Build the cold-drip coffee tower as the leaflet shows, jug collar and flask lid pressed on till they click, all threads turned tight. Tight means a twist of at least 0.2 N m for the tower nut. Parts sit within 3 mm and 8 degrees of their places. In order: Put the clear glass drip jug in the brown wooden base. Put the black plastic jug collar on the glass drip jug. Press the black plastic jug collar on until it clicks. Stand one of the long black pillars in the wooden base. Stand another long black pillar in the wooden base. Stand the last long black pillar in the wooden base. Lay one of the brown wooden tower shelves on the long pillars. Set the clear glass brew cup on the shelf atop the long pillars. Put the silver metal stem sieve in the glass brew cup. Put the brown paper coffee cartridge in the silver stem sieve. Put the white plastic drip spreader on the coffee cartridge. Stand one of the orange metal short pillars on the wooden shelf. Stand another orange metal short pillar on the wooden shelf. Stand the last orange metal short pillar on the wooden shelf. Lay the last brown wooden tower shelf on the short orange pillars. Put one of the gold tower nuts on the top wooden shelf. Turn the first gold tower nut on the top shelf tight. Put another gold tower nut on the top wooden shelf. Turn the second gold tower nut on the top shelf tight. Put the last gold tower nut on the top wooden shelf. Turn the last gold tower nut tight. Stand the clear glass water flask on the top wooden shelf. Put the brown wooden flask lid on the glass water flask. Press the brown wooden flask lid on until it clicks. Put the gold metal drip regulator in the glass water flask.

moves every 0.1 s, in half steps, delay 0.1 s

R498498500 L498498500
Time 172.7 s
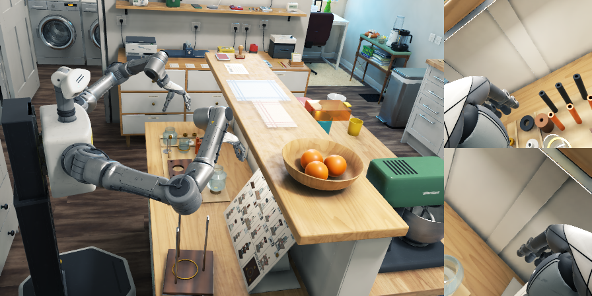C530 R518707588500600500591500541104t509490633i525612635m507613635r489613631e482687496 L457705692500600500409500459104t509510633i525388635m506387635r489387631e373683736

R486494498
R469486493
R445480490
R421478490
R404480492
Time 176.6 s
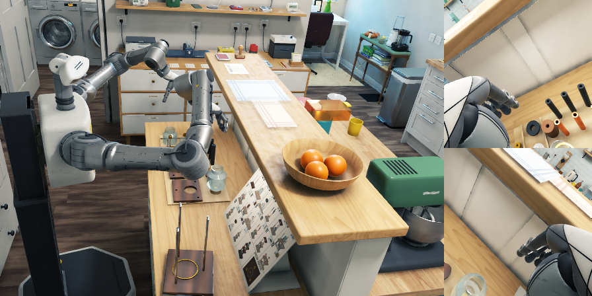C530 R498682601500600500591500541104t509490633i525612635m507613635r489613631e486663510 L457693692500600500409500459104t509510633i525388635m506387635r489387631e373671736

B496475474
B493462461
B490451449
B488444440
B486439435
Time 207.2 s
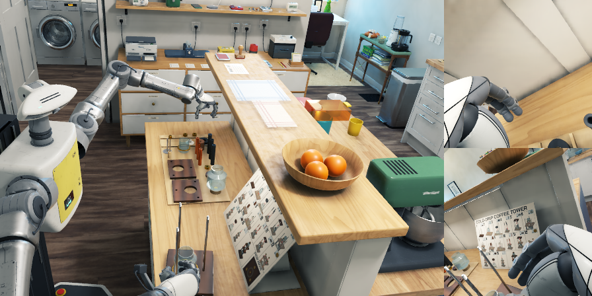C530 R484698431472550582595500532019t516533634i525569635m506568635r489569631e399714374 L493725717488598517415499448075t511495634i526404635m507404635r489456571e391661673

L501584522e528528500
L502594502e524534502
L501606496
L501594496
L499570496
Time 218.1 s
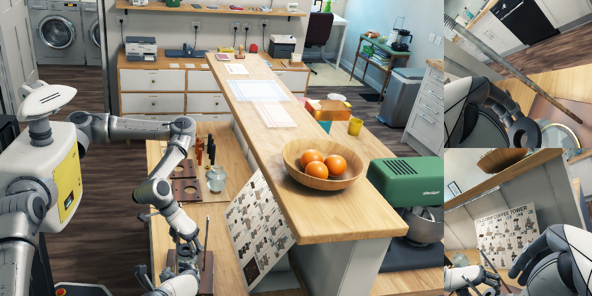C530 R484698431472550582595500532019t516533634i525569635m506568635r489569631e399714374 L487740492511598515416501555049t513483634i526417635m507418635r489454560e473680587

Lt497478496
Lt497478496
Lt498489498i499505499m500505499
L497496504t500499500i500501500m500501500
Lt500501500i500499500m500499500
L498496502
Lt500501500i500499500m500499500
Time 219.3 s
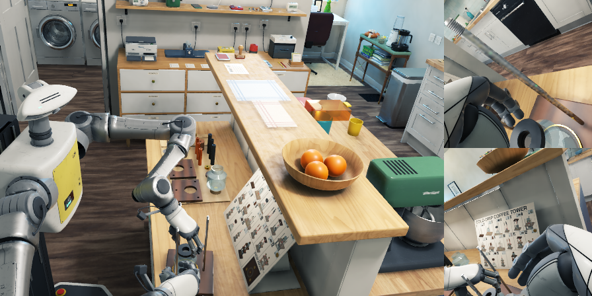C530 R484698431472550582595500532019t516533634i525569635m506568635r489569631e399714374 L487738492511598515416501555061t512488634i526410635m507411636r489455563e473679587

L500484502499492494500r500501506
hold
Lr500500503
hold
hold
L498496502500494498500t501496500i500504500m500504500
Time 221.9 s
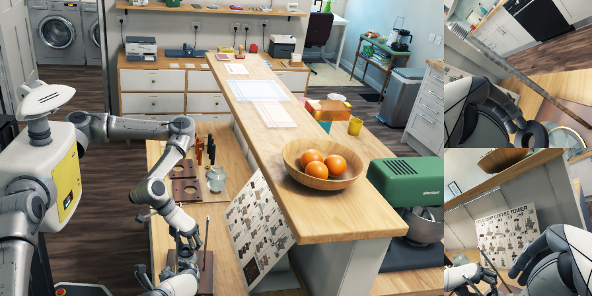C530 R484698431472550582595500532019t516533634i525569635m506568635r489569631e399714375 L488737492515598515412506547026t515469633i525428634m507425635r489456571e473679585

L497490504t498512502i501493502
L495490505t498510501i501498500
Lt500502500i500503499
Lt501494499
Lt501492499
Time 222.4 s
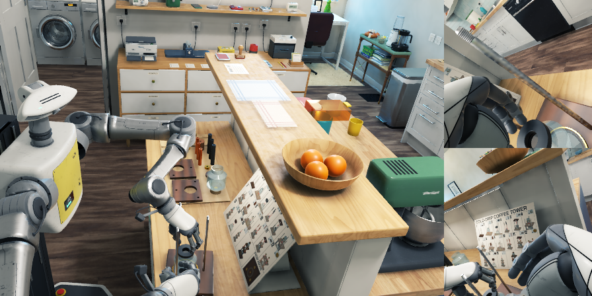C530 R484698431472550582595500532019t516533634i525569635m506568635r489569631e399714374 L487736492515598516412506547041t513481635i526423636m507425635r489456571e473678585

Lt501496499i499499500m500497500
L500492502t500503499i500495500m500494500
L498484502t499508500i500491500m500491500
L498470502t498510500i500489500m500490500
L498456502t498511500i500489500m500490500e498466500
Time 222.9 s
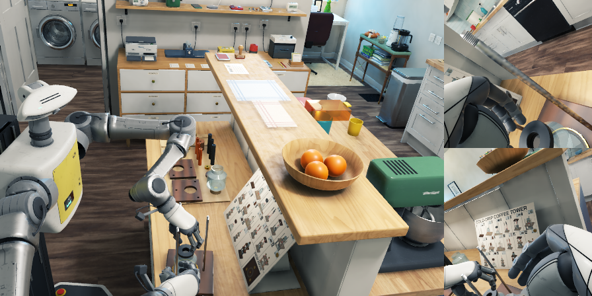C530 R484698431472550582595500532019t516533634i525569635m506568635r489569631e399714374 L488734492515598516412506547043t514478634i526420635m507420635r489456571e473677585

L498434502i500493500
L498416502
L498404502t500501500
L498402502
L497404504e488438498
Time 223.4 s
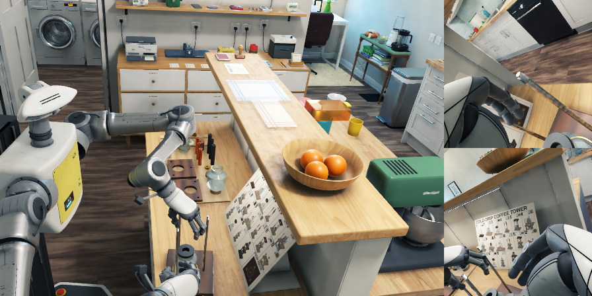C530 R484698431472550582595500532019t516533634i525569635m506568635r489569631e399714374 L488717492515598515412506547063t512489634i526409635m507410635r489456571e472665586

L498414502e488442500
L498434502
L500454502
L500476502
hold
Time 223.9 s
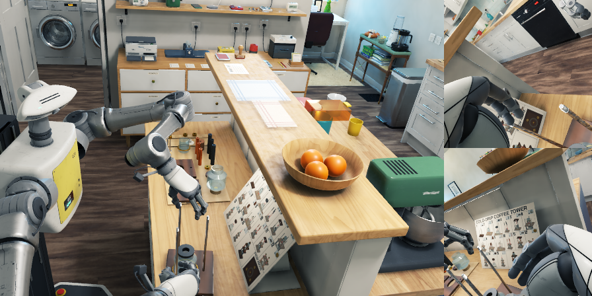C530 R484698431472550582595500532019t516533634i525569635m506568635r489569631e399714374 L488697492515598515412506547063t512489634i526409635m507410635r489456571e469653586

L497498504
hold
hold
hold
L498500502
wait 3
Lt500501500i500499500
Lt499505501i497493501m499511497
Lt498513501i494486501m499531480
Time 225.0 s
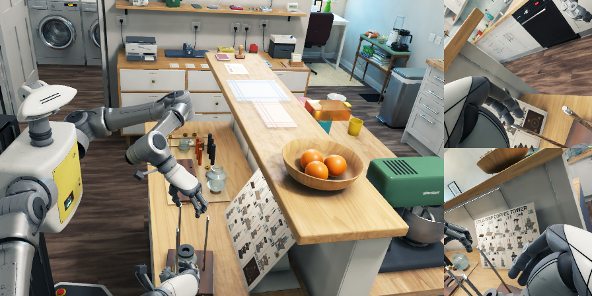C530 R484698431472550582595500532019t516533634i525569635m506568635r489569631e399714374 L488696492515598516412506547064t512489634i526409635m507410635r489456571e469652586

Lt497518499i493484500m499539460
Lt497516498i493486498m501528454
Lt499509498i498492498m500511469
Li498497499m501503488
Lm500502494
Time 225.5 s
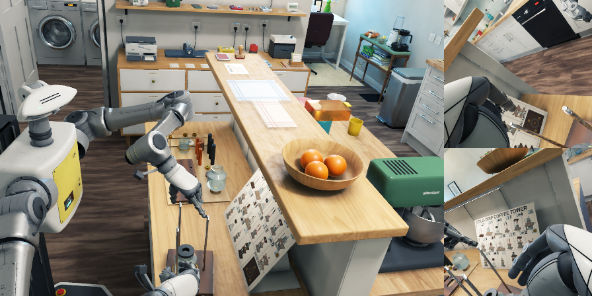C530 R484698431472550582595500532019t516533634i525569635m506568635r489569631e399714374 L488696492515598516412506547074t509510633i518389635m506451585r489456571e469652586

hold
L498498514t501494501i499503501
L501498535498498500500t501491501i499507501
L505502563496498501500t502489501i500510501
L509508588493496503500t502489500i500510500
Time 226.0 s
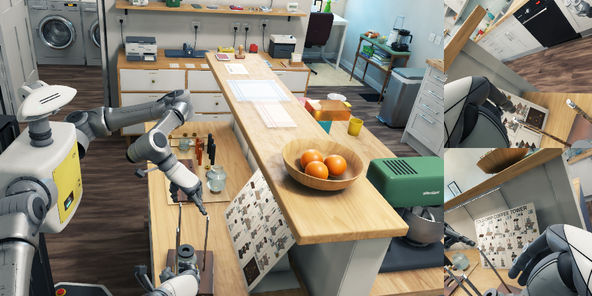C530 R484698431472549582595500532019t516533634i525569635m506568635r489569631e399714374 L488697497515598515412506546063t510503634i516394636m506453581r489456571e469653589

L510512605493494505500t502490500i500510500
L510516609493494505500t502491500i500510500e475524610
L510518609493494505500t502490500i500511500e465520608
L510518609493494505500t502490500i500511500
L510520609493492505500t502491500i500511500
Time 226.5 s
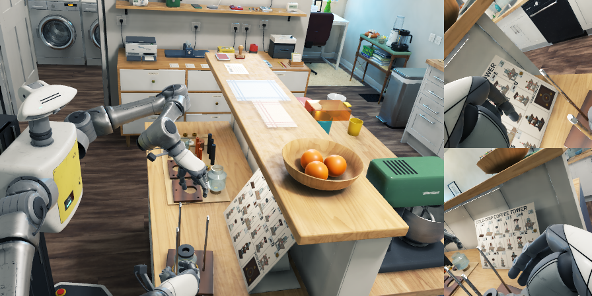C530 R484698431472550582595500532019t516533634i525569635m506568635r489569631e399714374 L491701524511599509409506542040t512487634i516410636m506453581r489456571e463658617

L510520609493492507500t501491500i500510500
L511520611491492507500t501493500i500505500
L511520611489490506500t499500499i500505499
L509522611489490506500t501486497i502520496m501500497r500500498
L510522609489490506500t500501500i500502500m501500500r500500501e415512582
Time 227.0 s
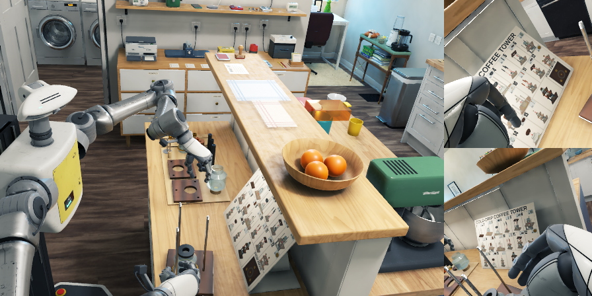C530 R484698431472550582595500532019t516533634i525569635m506568635r489569631e399714374 L494707552505600501406504534024t514478634i517422635m506453580r489456571e446666645

L512522609487490506500t500498500i500502500r500500501e408500575
L511522611487490504500t499505502i499490502
L511522611487488504500t500502501
L511522611485488506500m499500500
L511522611485488506500
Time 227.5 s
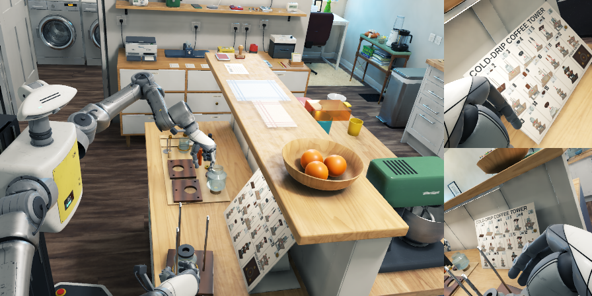C530 R484698431472550582595500532019t516533634i525569635m506568635r489569631e399714374 L497713580500599489403503525022t514476634i517423636m507453580r489456571e422666664

L509522611487488504500
L510522609487490504500
L510524609487490504500
L510524609488490502500
L510524609488490502500
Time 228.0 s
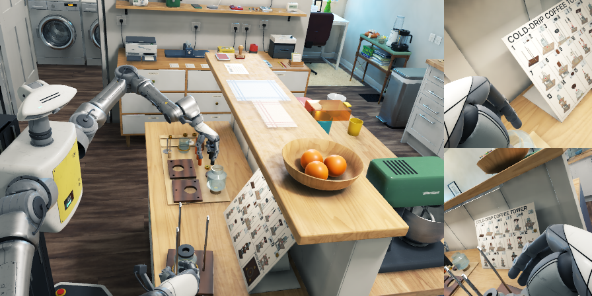C530 R484698431472550582595500532019t516533634i525569635m506568635r489569631e399714374 L500719609498597476401501516023t514476634i517422636m506453580r489456571e401663672

L510522609488490502500
L510522609490490502500
L510524609492492501500
L510524607492492501500
L510522607492492501500
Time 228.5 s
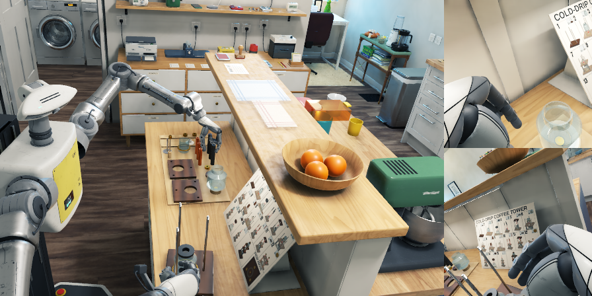C530 R484698431472550582595500532019t516533634i525569635m506568635r489569631e399714374 L503726637498594466400501508023t514476634i517422636m506453580r489456571e393662673

L510524607492494501500e512512500
L508522604494494501500e522516499
L509522602496494501500e526524500
L507518586496496501500e527524498
L505514561496498501500e525524498
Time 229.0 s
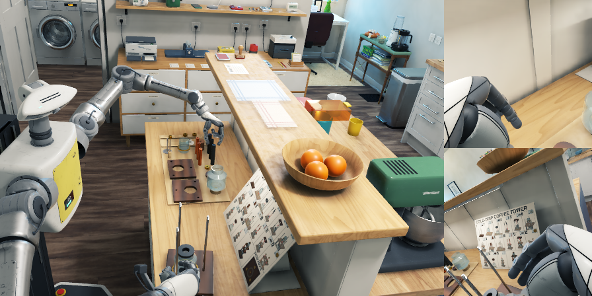C530 R484698431472550582595500532019t516533634i525569635m506568635r489569631e399714374 L506732664500591459400500502023t514476634i517422636m506453580r489456571e396665673

L502506537498498500500
hold
hold
hold
hold
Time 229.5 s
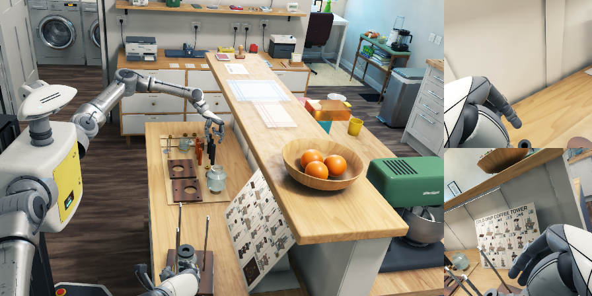C530 R484698431472550582595500532019t516533634i525569635m506568635r489569631e399714374 L506734671500590457400500501023t514476634i517422636m506453580r489456571e399668673

hold
hold
L498498498
hold
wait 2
L498512500t501495500i500504500
